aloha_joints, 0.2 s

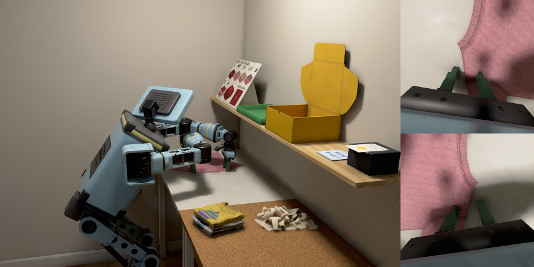R joints 125 -13 -91 85 -102 86 98, 431 175 819, 22 7 -97, 2 -100 -7, 45. L joints 131 19 -103 61 101 -89 -139, 639 171 818, -8 7 -99, 1 100 7, 44. Torso joints 291. Base. Camera -78 -1991 1636, 24 94 -25, 97 -24 1
[2.283, 0.334, -1.803, 1.070, 1.759, -1.561, -2.433, 0.40, 2.184, -0.227, -1.596, 1.490, -1.785, 1.507, 1.717, 0.41, 0.291, 0.000, 0.000, 0.000]

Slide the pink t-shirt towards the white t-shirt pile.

[2.272, 0.332, -1.804, 1.067, 1.754, -1.551, -2.434, 0.40, 2.176, -0.226, -1.604, 1.489, -1.793, 1.499, 1.717, 0.41, 0.291, 0.000, 0.000, 0.000]
